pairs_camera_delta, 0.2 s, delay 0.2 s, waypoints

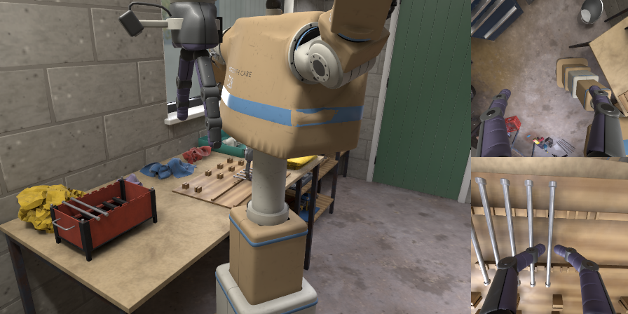R 75 95 1608, -1 94 34, -50 29 -81, 13, tips 0 -15 146, 0 15 146. L -53 -47 462, -1 94 34, -39 -31 87, 126, tips 0 75 146, 0 -74 147. Base. Camera 672, 1 -94 -34

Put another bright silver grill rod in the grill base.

R: position x=-1 y=+10 z=+4 rotation rx=-0.2 ry=+0.0 rz=+0.0 grip=-2 thumb thumb_x=+0 thumb_y=+2 thumb_z=+0 index index_x=+0 index_y=-2 index_z=+0 | L: position x=+0 y=+0 z=+0 | base forward=-1 left=+0 turn_left=+0.0
